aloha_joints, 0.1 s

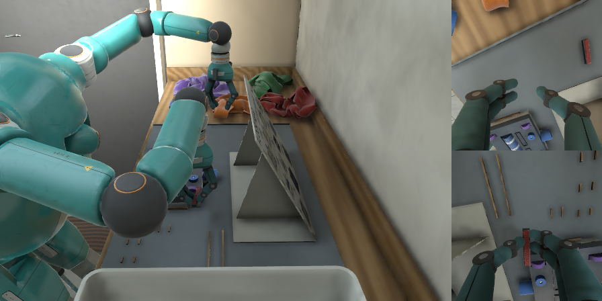R joints 98 54 -61 116 89 -98 -90, 432 -96 85, 0 -1 -100, -99 11 0, 5, tips 0 -12 144, 12 11 146, -12 11 147. L joints 108 91 -78 102 -77 87 9, 497 359 134, 0 -1 -100, 89 -45 1, 30, tips 0 24 145, 12 -23 146, -12 -22 146. Torso joints 401. Base. Camera 490 -807 606, 2 87 -49, 100 -2 0
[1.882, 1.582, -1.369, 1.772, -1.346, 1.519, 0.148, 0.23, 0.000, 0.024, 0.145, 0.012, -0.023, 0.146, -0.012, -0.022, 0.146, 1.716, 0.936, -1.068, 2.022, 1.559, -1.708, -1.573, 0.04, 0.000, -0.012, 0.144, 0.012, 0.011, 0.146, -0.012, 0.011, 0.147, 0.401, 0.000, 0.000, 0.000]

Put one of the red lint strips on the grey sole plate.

[1.882, 1.582, -1.369, 1.772, -1.346, 1.518, 0.149, 0.24, 0.000, 0.023, 0.145, 0.012, -0.023, 0.146, -0.012, -0.022, 0.146, 1.762, 0.781, -1.092, 2.013, 1.546, -1.719, -1.479, 0.00, 0.000, -0.001, 0.140, 0.012, 0.003, 0.143, -0.012, 0.000, 0.142, 0.401, 0.000, 0.000, 0.000]
